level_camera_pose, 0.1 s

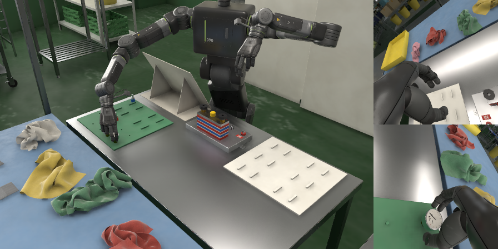R -363 920 1412, 0 100 0, 22 0 -98, 52, tips 15 13 124, 24 80 126, 6 80 125, -10 41 66, -21 40 59. L 224 583 1364, 0 100 1, 58 0 81, 46, tips 15 -16 124, 24 -77 125, 6 -78 125, -10 -40 66, -22 -39 59. Base. Camera 968, -1 52 85, 100 2 0
R409730603500600500522500402052t500500500i500500500m500500500r500500500l500500500 L556646591500600501558500581046t500500500i500500500m500500500r500500500l500500500 B500500500

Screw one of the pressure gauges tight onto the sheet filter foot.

R409730603500600500522500402048t500504500i500497500m500497500 Lt500501500l500499500
